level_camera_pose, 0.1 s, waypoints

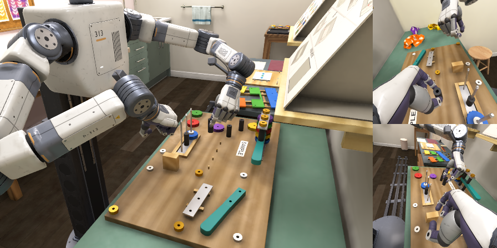R -95 391 694, -26 91 33, 78 0 63, 14, tips 17 26 106, 17 68 107, 6 44 74, -10 40 66, -22 39 60. L 85 430 834, -42 91 4, 10 0 100, 6, tips 15 -31 124, 16 -60 125, 7 -45 63, -10 -42 57, -22 -41 51. Base. Camera 567, 0 46 89, 100 1 0
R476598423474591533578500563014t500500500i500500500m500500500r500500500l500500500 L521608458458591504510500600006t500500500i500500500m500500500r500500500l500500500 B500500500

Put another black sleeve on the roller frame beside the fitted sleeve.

R476598423474591532578500563014r500499499 L505591456459591511526500597000t501489497i501511497r501501500l500499499
